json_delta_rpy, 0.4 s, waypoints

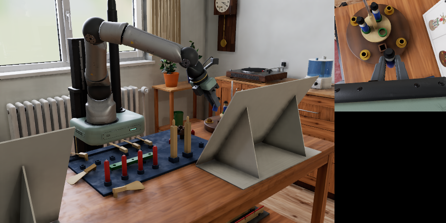R 576 224 135, 12 55 -83, 98 -17 4, 18. Base. Camera 1387 -678 431, -75 61 -26, 63 77 -1

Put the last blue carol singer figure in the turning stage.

{"arm": {"position": {"x": -2.5, "y": 87.8, "z": -14.9}, "rotation": {"roll": 19.2, "pitch": -2.6, "yaw": -0.8}, "grip": 0.00}, "base": {"forward": 0.0, "left": 0.1, "turn_left": 0.0}}
